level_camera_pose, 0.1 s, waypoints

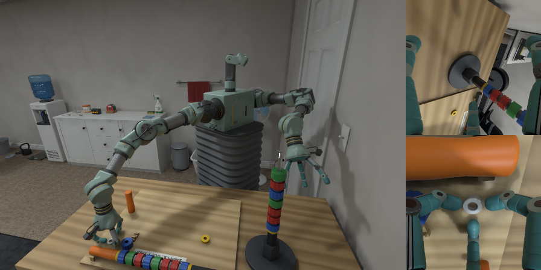R -381 659 603, 0 100 0, -70 0 71, 34, tips 0 -25 133, 22 13 133, -21 12 132. L 369 459 657, 6 78 -63, 56 -55 -62, 142, tips 0 82 147, 71 -41 147, -71 -41 147. Base. Camera 671, -1 35 94, 100 4 0
R405665401500600500430500571034t500500500i500500500m500500500 L592615414506578437556445438142t500500500i500500500m500500500 B500500500

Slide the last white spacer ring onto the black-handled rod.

R404664399499600500431500572034m499500500 B501500500
